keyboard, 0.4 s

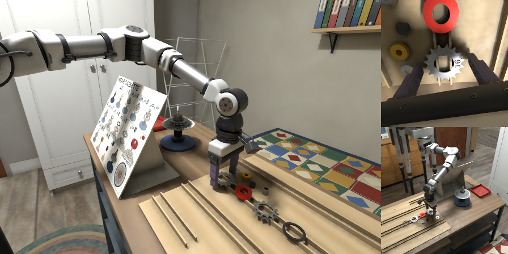R 110 345 472, 0 100 -1, -71 -1 -70, 82. Base. Camera 377, 1 38 93, 100 -3 0

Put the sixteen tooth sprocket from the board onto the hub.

> x24
